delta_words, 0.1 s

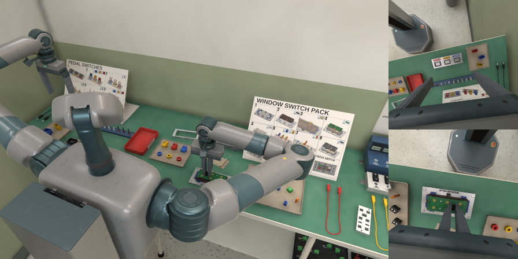R 32 946 831, 0 100 0, -93 0 36, 11. L -626 692 1097, 0 100 0, -91 0 42, 128. Base. Camera 992, -2 64 77, 100 3 0

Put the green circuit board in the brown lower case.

R down 8 tipaway 0 close 4 L right 0 tipaway 0
